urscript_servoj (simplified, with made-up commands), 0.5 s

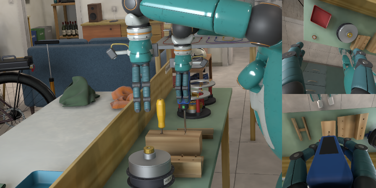R joints 96 41 -68 110 95 -93 10, 375 -25 208, 1 1 -100, 18 98 1, 35, tips 0 -26 144, 12 26 146, -12 26 146. L joints 106 83 -81 82 -73 101 -67, 477 402 330, -1 0 -100, 0 -100 0, 126, tips 0 75 145, 12 -74 147, -12 -74 147. Torso joints 481. Base. Camera 385 1495 637, 9 -96 -26, -100 -7 -7
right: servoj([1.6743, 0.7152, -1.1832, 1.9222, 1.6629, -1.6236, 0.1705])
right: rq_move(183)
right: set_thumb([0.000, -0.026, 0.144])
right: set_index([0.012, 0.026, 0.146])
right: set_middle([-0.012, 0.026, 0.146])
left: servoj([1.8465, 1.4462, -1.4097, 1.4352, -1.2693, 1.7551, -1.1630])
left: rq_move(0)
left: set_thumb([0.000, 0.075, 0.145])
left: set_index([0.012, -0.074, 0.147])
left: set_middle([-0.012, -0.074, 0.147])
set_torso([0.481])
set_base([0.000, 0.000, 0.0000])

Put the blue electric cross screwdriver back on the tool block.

right: servoj([1.6155, 0.6967, -1.2259, 1.9338, 1.5873, -1.5813, 0.1776])
right: rq_move(214)
right: set_thumb([0.000, 0.005, 0.131])
right: set_index([0.012, 0.000, 0.137])
right: set_middle([-0.012, 0.001, 0.138])
